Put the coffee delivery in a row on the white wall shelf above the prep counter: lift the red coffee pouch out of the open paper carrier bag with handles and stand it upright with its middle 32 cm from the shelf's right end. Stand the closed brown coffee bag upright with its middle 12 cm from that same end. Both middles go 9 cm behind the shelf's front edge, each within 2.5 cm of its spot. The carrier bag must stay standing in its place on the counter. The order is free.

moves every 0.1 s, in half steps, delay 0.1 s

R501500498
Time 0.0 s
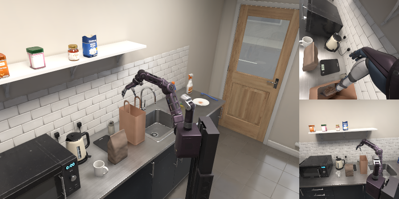C527 R467707675500600500400500491080t513490603i518589604m503590605r489590602l476588586e545697695

Rt500499500i500502500
Rt500493497i500508496m500505498r500502499
R501498496t499487493i500512493m500512493r500508496l500504497
Rt500483489i500518488m500514491r500512493l499510493
Rt499486489i500515489m500513490r500518487l498515486
Rt499491492i500512490m500510492l498513488
Rm500507494
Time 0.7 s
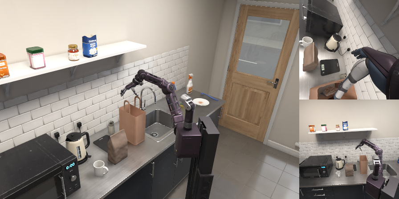C527 R467707675500600500400500491080t512473594i518604596m503603597r489602595l476595580e545697695

Rt501498498i500503496r500504497
Rl499503496
R501500498
Rl499503496
Re502494507
hold
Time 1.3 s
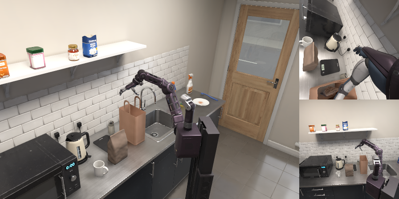C527 R467707675500600500400500491080t513469589i518610590m503610591r489611588l475602573e545697695

Rl499503496e505488512
Re507486514
R501500496e507482516
Re507482516
Re507480516
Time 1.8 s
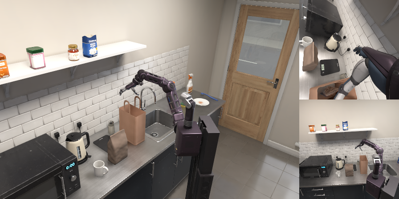C527 R467707675500600500400500491080t513469589i518610590m503610591r489611588l474604571e547694698

R501500498e507478516
Re506476518
Re506474521
Re506472521
Re506470518
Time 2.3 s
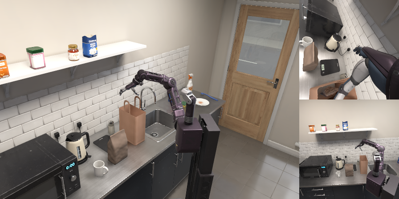C527 R467707675500600500400500491080t513469589i518610590m503610591r489611588l474604571e548687702

Re506470518
Re504470517
Re503470518
Rl500501499e501468517
Re501468517
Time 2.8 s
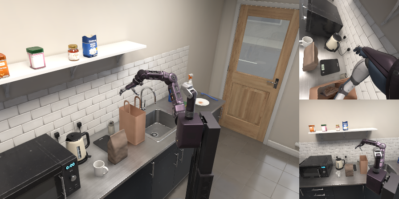C527 R467707675500600500400500491080t513469589i518610590m503610591r489611588l474605571e549679706

Re501468514
Re501470514
Re500470513
Re500470513
Re499468510
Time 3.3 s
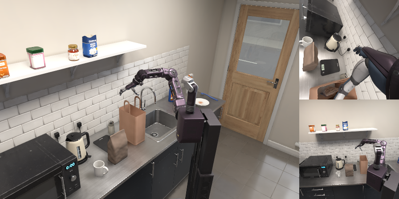C527 R467707675500600500400500491080t513469589i518610590m503610591r489611588l474605570e550671709

Re499468510
Re497470510
Re497470510
Re495468509
Re496466507
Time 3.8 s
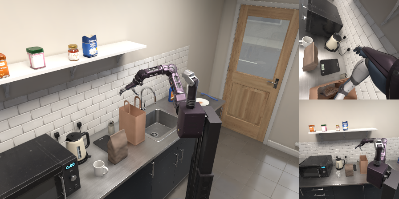C527 R467707675500600500400500491080t513469589i518610590m503610591r489611588l474605570e549662711

Re495466506
Re495470506
Re495474506
R501498498e496480505
Re496484505
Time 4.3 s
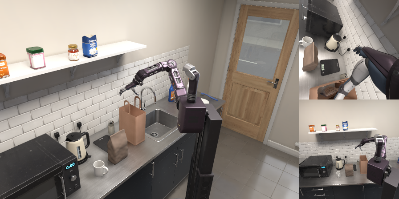C527 R467707675500600500400500491080t513469589i518610590m503610591r489611588l474605570e547654713

hold
Re497490503
hold
hold
hold
